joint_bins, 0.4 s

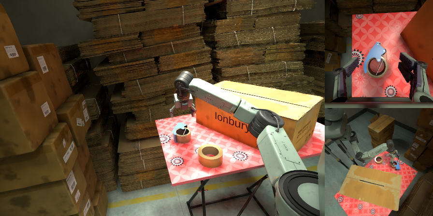R joints 73 96 -66 80 -111 98 51, 767 -396 148, 31 -35 -88, -75 -66 0, 100. Torso joints 601. Camera 296 353 586, 57 -71 -40, -80 -58 -11

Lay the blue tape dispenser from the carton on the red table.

129 129 129 130 129 129 129 213 128
